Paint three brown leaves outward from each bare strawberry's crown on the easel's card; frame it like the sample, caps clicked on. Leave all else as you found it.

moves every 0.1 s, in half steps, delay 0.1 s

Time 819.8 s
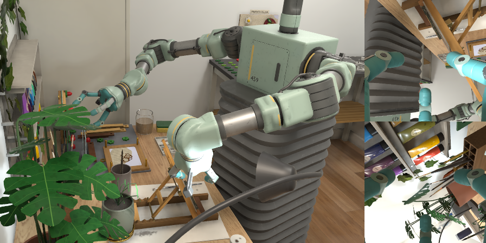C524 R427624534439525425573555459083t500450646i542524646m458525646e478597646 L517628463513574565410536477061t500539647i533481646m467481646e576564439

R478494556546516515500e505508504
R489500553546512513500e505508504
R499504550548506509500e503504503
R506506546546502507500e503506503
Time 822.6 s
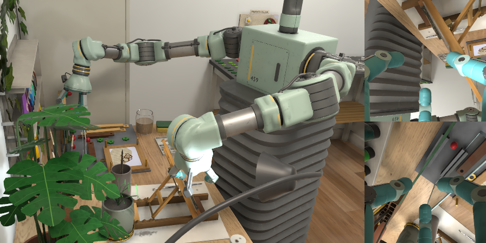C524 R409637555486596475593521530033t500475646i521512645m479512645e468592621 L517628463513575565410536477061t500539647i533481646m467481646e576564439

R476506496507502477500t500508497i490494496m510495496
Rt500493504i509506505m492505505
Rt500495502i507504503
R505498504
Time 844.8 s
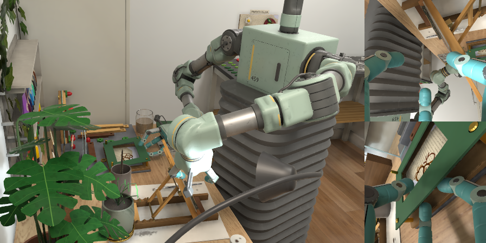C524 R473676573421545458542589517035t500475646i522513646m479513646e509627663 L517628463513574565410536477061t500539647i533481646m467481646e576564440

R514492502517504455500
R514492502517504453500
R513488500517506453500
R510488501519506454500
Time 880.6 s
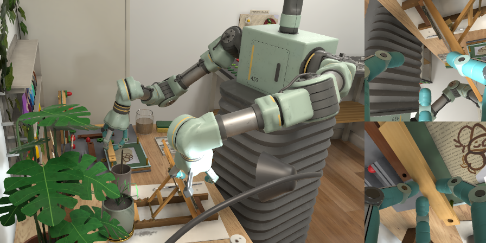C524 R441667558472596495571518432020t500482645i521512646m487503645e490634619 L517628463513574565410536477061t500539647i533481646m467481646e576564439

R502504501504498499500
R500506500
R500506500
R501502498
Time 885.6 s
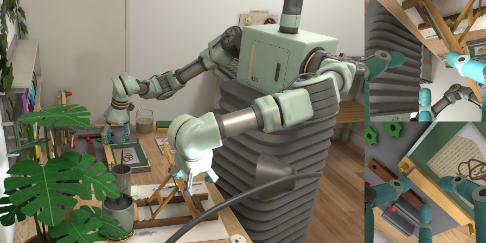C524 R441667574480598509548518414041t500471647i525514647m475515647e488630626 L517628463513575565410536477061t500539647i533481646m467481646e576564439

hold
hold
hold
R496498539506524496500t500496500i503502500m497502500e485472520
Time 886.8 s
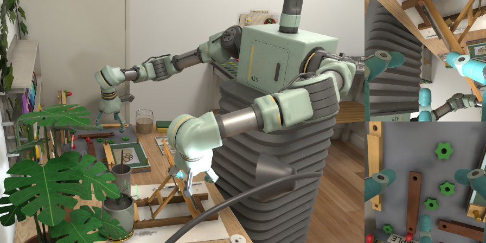C524 R436667608505596528484529406083t500450647i543525647m457525647e483614641 L517628463513575565410536477061t500539647i533481646m467481646e576564439

R484498615512568489500
R485498611511566491500
R488504603513560492500
R499518580510544495500
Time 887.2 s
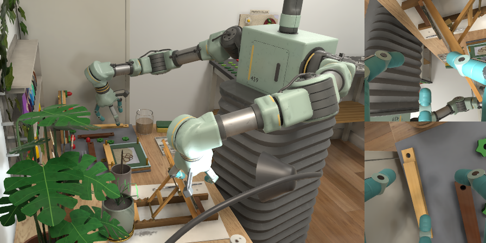C524 R433668628524593529450537422083t500450647i543525647m457525647e481609645 L517628463513575565410536477061t500539647i533481646m467481646e576564439

R511534552505524497500
R514530523503508499500
R510516509
hold
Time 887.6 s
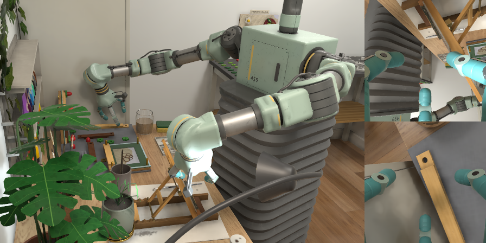C524 R434673637531591528439541432083t500450647i543525647m457525647e482609645 L517628463513575565410536477061t500539647i533481646m467481646e576564439

hold
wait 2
R505494497
hold
hold
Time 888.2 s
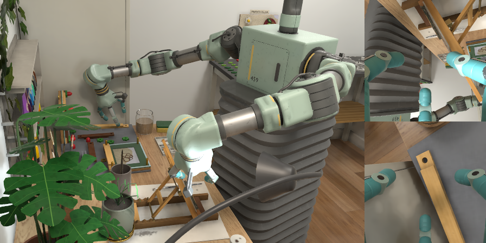C524 R434673637531591528439541432083t500450647i543525647m457525647e482609645 L517628463513575565410536477061t500539647i533481646m467481646e576564439

R503496499
hold
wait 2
R504506499
R504516501
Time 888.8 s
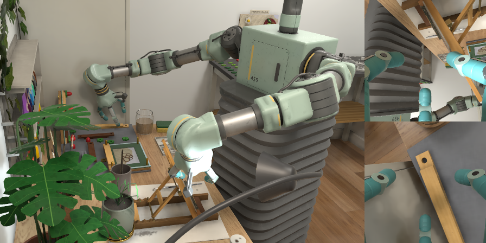C524 R434673636531591528439542432083t500450647i543525647m457525647e482609645 L517628463513575565410536477061t500539647i533481646m467481646e576564439

R504526501
R502524501
R504518493
R507510485
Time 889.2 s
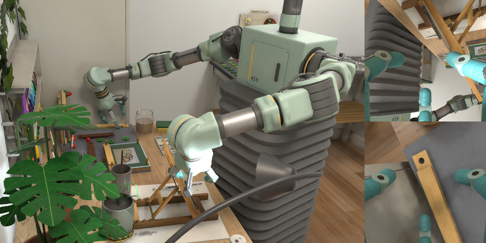C524 R434677636531591528439542432083t500450647i543525647m457525647e482611643 L517628463513575565410536477061t500539647i533481646m467481646e576564439

R511504474
R512498470
R511496466
R512496464
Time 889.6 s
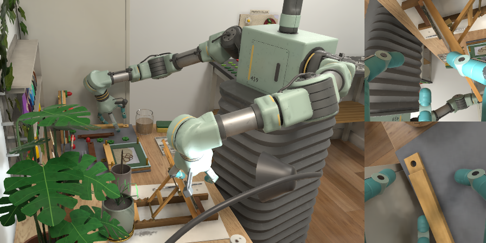C524 R435679634531591529439542433085t500450647i543525647m452522647e482613642 L517628463513575565410536477061t500539647i533481646m467481646e576564439

R511494459m509504500
R511494459m513506500
R507492465i502501500m516507499
Rm516507499
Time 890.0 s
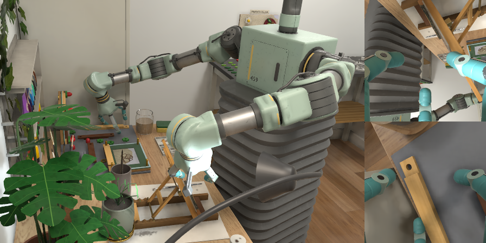C524 R436679629531591529439542433088t500450647i542525647m447520647e482613641 L517628464513575565410536477061t500539647i533481646m467481646e576564439

R503492490m515507499
R503488499m513505499
R503476499m512505499
R503468497m511504498
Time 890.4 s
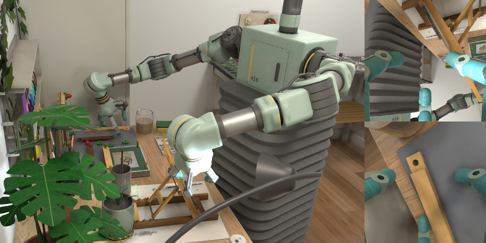C524 R437679627531591529439542433085t500450647i543525647m455524647e482613640 L517629463513574565410536477061t500539647i533481646m467481646e576564439

R503470499m503501500
Rm494498501
Rm492497501
hold
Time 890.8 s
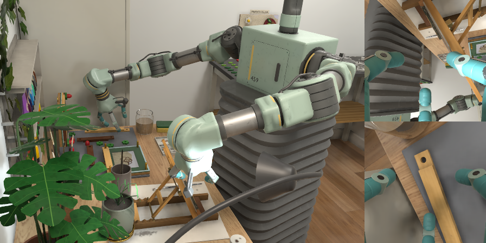C524 R436675627531591528439542432081t500450647i543525647m463527646e481611642 L517628463513574565410536477061t500539647i533481646m467481646e576564439

hold
Re500510487
Rm499500500e503518484
Re506526481
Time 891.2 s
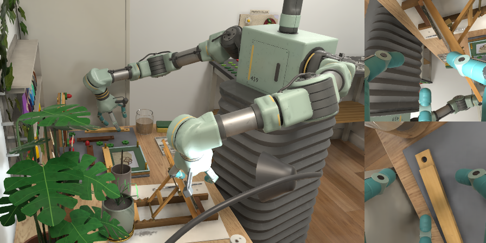C524 R436675627531591528439541432084t500450647i543525647m458525646e481611642 L517628463513575565410536477061t500539647i533481646m467481646e576564439

Re507530479
Re507530477
Re505528477
hold
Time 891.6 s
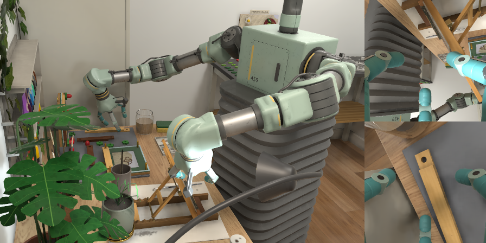C524 R436675627531591528439541432084t500450647i543525647m457525646e483615640 L517629463513575565410536477061t500539647i533481646m467481646e576564439

hold
hold
R497480495t500504500i497498500m504498500
R492466491497496501500t500512500i490494500m510494500e484472499
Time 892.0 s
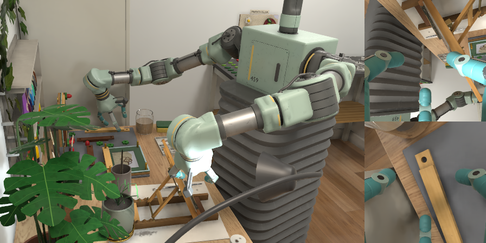C524 R436675627531591528439541432084t500450647i543525647m457525646e483617639 L517628463513575565410536477061t500539647i533481646m467481646e576564439

R489462490490480505500t500512500i490494500m510494500e489470513
R488472492481460507500t500512499i490494499m510494500e502476528
R490482493476446509500t500506499i491495499m505497500e512490533
R489486494474440510500t500506500i496497500m504497500
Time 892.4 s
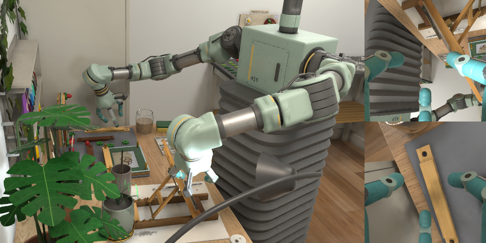C524 R434670625526593527446537424061t500463647i534520647m467519647e482613642 L517628463513574565410536477061t500539647i533481646m467481646e576564439

R489484494474440510500i496498500m504498500
R487486494472438510500t500502499m504498499
R487484494474440510500t500506498i492495498m508495498
R487486494474440510500t500501500i499499500m501499500
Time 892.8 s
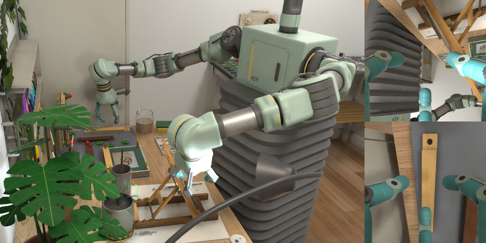C524 R431668624512598518476521405049t500468647i528516646m472516646e486613648 L517628463513575565410536477061t500539647i533481646m467481646e576564439

R489488494474440510500t500499501
R489494496474444508500
R492512498481458507500e516530495
R496530499490476505500
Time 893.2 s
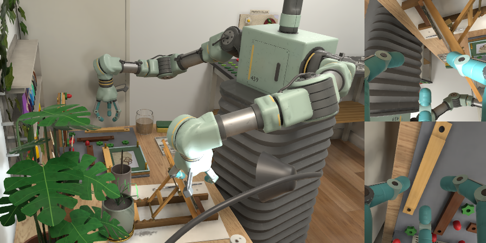C524 R428667623502600504510504401045t500469647i527515646m473515646e490616652 L517628463513574565410536477061t500539647i533481646m467481646e576564439

R503530499495490503500
hold
hold
hold
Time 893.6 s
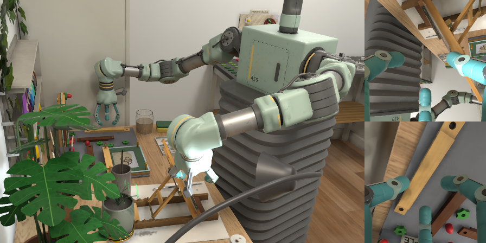C524 R427671623500600499521499402046t500469647i527515646m473515646e492620651 L517629463513574565410536477061t500539647i533481646m467481646e576564439

R503514499
R503532499
R503544499
R504540499
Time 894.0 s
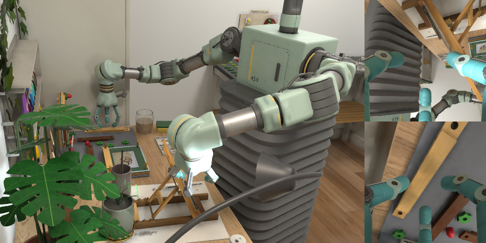C524 R427675622500600499521499402046t500469647i527515646m473515646e492621650 L517628463513575565410536477061t500539647i533481646m467481646e576564439

R504534499
R504530499
hold
R502506501
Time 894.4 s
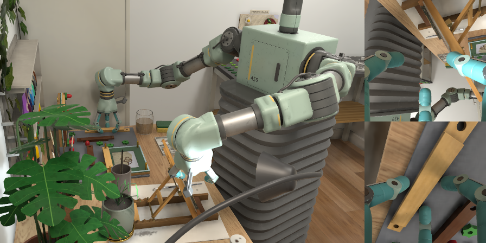C524 R427682623500600499521499402046t500469646i527515646m473515646e494624648 L517628463513575565410536477061t500539647i533481646m467481646e576564439

hold
hold
R503500499t500503500i497499500m503498500
R503496499t500504500i496498500m504498500
hold
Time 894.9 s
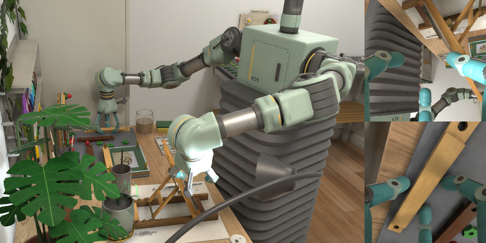C524 R427682623500600500521500402046t500469646i527515646m473515646e494625648 L517628463513575565410536477061t500539647i533481646m467481646e576564439

Rt500505500i496498500m504498500
Rt500505500i497498500m504498500
Rt500505500i497498500
Rt500505500i497498500m504498500
